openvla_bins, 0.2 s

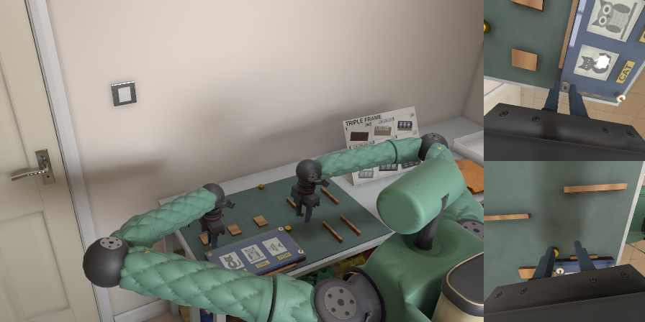R 238 213 1734, -1 85 53, 61 43 -67, 38. L -106 293 1605, -2 85 53, 46 48 -74, 18. Base. Camera 1188, 1 -85 -53

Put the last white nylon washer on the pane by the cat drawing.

133 110 160 127 147 140 89 129 130 125 129 129 129 31 128 128 128
